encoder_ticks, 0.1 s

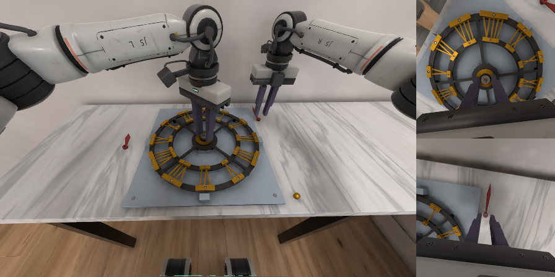R joints 101 24 -94 55 -82 96 31, 599 -205 40, 0 0 -100, 2 -100 0, 23. L joints 104 12 -89 83 -77 95 28, 462 11 56, 0 0 -100, 68 73 0, 32. Torso joints 204. Base. Head 0 46. Camera 151 0 354, 70 0 -72, 0 -100 0
3197,2315,982,2678,1115,3145,2398,23,3228,2187,1034,2991,1171,3135,2372,32,204,0,0,2048,2047,2570

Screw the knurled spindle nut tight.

3197,2315,982,2678,1115,3145,2398,23,3231,2188,1031,2991,1174,3132,2437,10,204,0,0,2048,2047,2569
